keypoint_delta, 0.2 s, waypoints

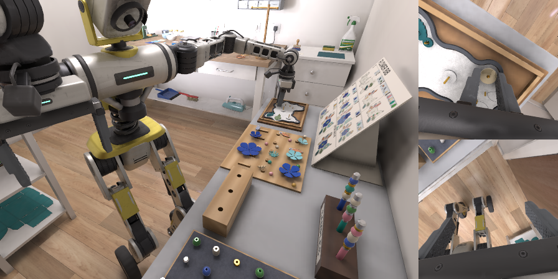R -227 220 272, 0 100 0, -73 0 -68, 110. L 334 429 959, -5 100 1, 17 0 99, 25. Base. Camera 457, 0 56 83, 100 0 0

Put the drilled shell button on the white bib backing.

L500500500503500515497499485
